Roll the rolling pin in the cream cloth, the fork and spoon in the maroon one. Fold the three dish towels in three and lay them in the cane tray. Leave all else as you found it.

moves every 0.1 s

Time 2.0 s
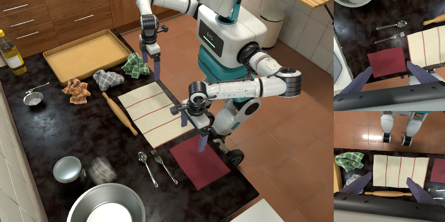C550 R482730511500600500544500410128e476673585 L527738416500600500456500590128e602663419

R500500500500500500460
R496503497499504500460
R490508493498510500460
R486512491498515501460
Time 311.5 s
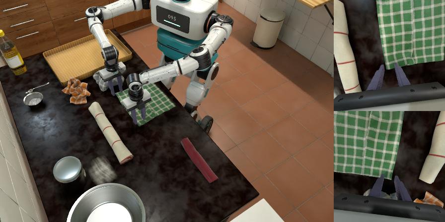C550 R433778519500600500418500443037e405704589 L467778470501600500583499556037e537693487

R503513503 L500514500500500501500
R502512503500501500500 L500512499
R501508502 L501508499
hold
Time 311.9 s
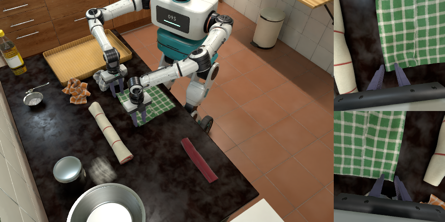C550 R434782520500600500417500444037e405706589 L467782469500600500583500556037e537695487

L500501500
L500501500
hold
hold
R500501500 L500502500
R500502500
R500503500
L500503500
R500503500
R500504500
L500504500
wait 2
R501504500501500501492 L501503500500500500492
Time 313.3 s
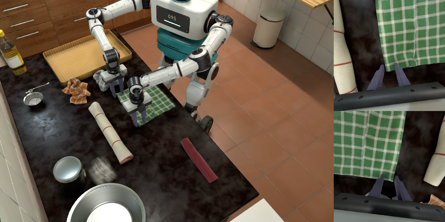C550 R434783520500600500417500444037e405707589 L467782469500600500583500556037e537695487

R502504501 L502503501
R503504502 L503503502
R504503503 L503503502
R503503502500500500492 L504503502
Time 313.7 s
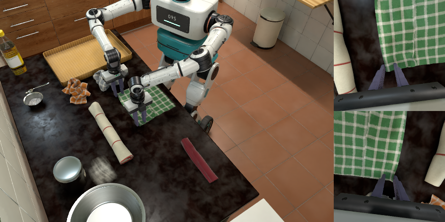C550 R435782521500600501417500444029e406707589 L468782470500600500583500556029e538695487

R503504502 L503503502500500500492
R503504502500500500492 L503504502
R503503502 L503504502500500500492
R502504502500499500494 L503504502
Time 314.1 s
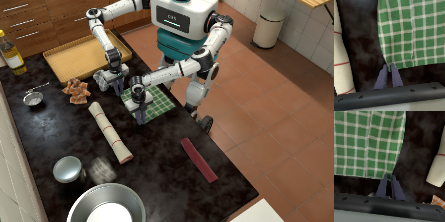C550 R436782521500600500417500444016e406707589 L469782471500600500583501556014e539694486

L502504501501500500494
R501504501500500500495
L501504500500500500497
hold
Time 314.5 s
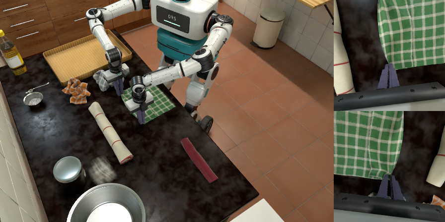C550 R437782521500600499417500444010e405707589 L469782471499600500582501557002e540694486

R501504501501500500500 L501504500500500499500
R501504501501500500496
L501504500500500499497
hold
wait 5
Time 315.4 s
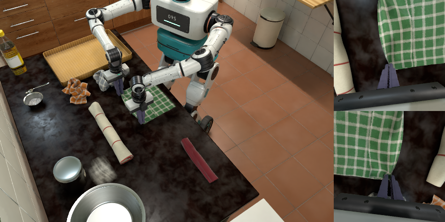C550 R437782521500600500417500444010e405707589 L469782471500600500582500557002e540694486

R500498501500500501500 L502497501500500501500
R501491501499500502500 L502491501499500502500
R500486501499499503497 L501485499498500503500
R500485501499499503500 L500485500498500502500
